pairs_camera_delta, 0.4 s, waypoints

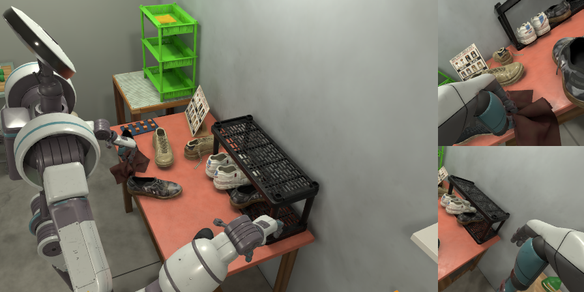R 140 325 1258, 5 70 71, 68 -55 49, 108, tips 21 -6 153, 30 122 155, 6 122 154. L -492 74 2074, -6 79 61, -87 26 -42, 1, tips 17 -39 153, 32 -60 154, 6 -60 154. Base. Camera 1399, 7 -79 -61

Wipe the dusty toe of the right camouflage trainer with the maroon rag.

R: position x=+0 y=+0 z=+0 grip=+1 thumb thumb_x=+0 thumb_y=-1 thumb_z=+0 index index_x=+0 index_y=-1 index_z=+0 middle middle_x=+0 middle_y=+0 middle_z=+0 | L: position x=+2 y=-19 z=-14 grip=-1 thumb thumb_x=+6 thumb_y=-24 thumb_z=-8 index index_x=-3 index_y=+15 index_z=-7 middle middle_x=+1 middle_y=+7 middle_z=-4 | base forward=+0 left=+0 turn_left=+0.0
